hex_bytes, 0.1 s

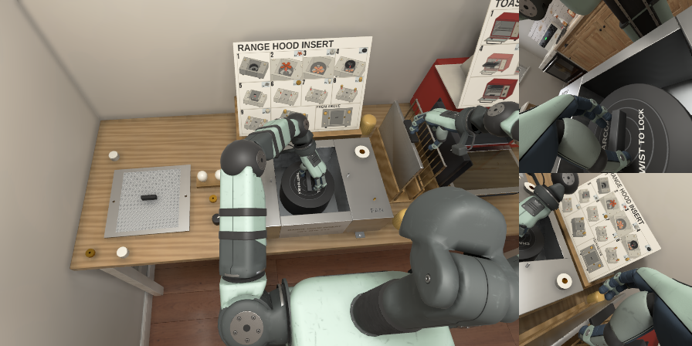R 437 657 473, -1 100 1, -50 -1 87, 48, tips 12 9 105, 20 69 106, 5 70 105, -8 34 55. L 168 862 453, 0 100 0, -69 0 72, 45, tips 12 -11 105, 20 -68 105, 5 -68 105, -8 -34 55. Base. Camera 975, 1 87 49, 100 -1 0

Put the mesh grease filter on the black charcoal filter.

8008008008008008006788008008008008008008008008008008008008008037CB8008027F18007FF7D48017FE8217FC80182C7FF800800800800800800
